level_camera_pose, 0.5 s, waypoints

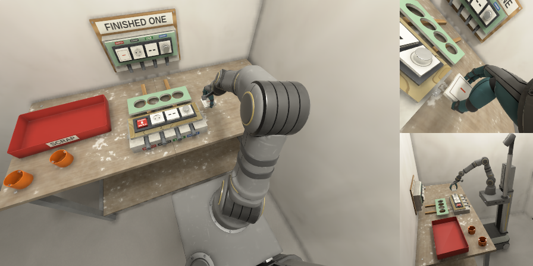R 42 528 552, 0 100 0, -33 0 94, 54, tips 13 7 104, 20 73 105, 6 73 105. Base. Camera 641, 0 82 57, 100 0 0
R511632388500600500467500594054t500500500i500500500m500500500 B500500500

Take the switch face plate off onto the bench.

R518654387500600500467500594038t501523497i499490500m500489498
